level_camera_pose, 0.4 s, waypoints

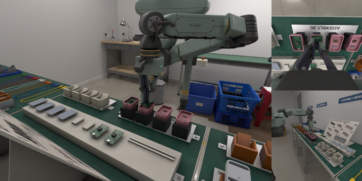R 47 237 495, 0 100 0, 86 0 -52, 11. Base. Camera 309, 0 39 92, 100 -1 0
R512559374500600500586500448011 B500500500

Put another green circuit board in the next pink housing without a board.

R511560373500600500585500448009
